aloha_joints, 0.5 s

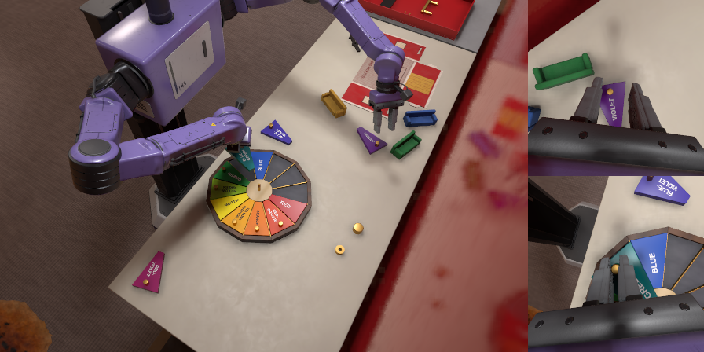R joints 119 49 55 133 101 59 -66, 320 -72 131, -19 39 -90, 89 45 1, 12. L joints 107 35 50 66 118 54 -50, 685 235 116, 31 -34 -89, -74 -68 0, 38. Torso joints 713. Base. Camera 744 -637 1029, -27 47 -84, 86 51 0
[1.867, 0.617, 0.874, 1.149, 2.068, 0.941, -0.867, 0.41, 2.080, 0.860, 0.966, 2.317, 1.767, 1.034, -1.160, 0.13, 0.713, 0.000, 0.000, 0.000]

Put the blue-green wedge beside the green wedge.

[1.872, 0.624, 0.870, 1.156, 2.064, 0.941, -0.866, 0.41, 2.082, 0.859, 0.967, 2.318, 1.767, 1.034, -1.158, 0.00, 0.713, -0.003, 0.000, -0.013]
